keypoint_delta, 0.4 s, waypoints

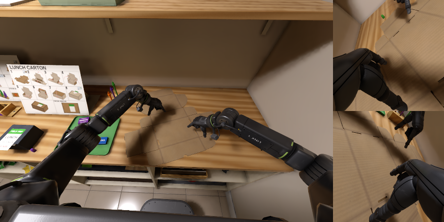R 159 569 337, 0 100 0, -79 1 61, 61, tips 13 -11 103, 13 89 104, 5 37 65, -9 33 62, -18 32 60. L -57 568 462, 0 100 0, -96 0 -27, 60, tips 12 10 103, 13 -89 104, 5 -36 62, -8 -34 55, -18 -33 51. Base. Head 3 50. Camera 631, 0 77 64, 100 0 0

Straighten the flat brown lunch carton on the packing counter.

R510503499489501511504498492t500511498i499493499m500499498r500500494l501501490 L489503496514502502493500502t500490499i499507500m500500500r500500501l500500500 B500500500
